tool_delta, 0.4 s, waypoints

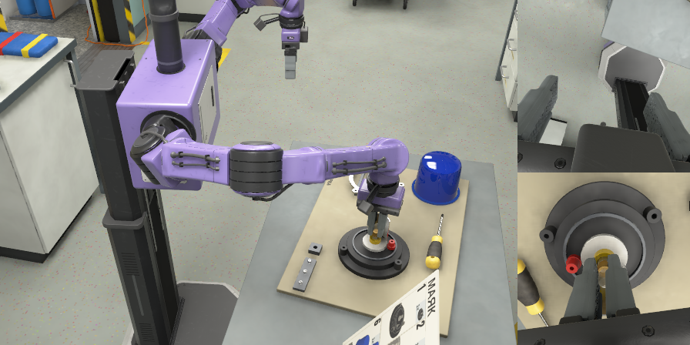R 247 916 958, 0 100 0, -92 0 39, 11. L 71 750 1462, 0 100 0, -9 0 -100, 94. Base. Camera 1864, -2 61 79, 100 3 0

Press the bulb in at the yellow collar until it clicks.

R500500498500500500511 L499500499 B500500500
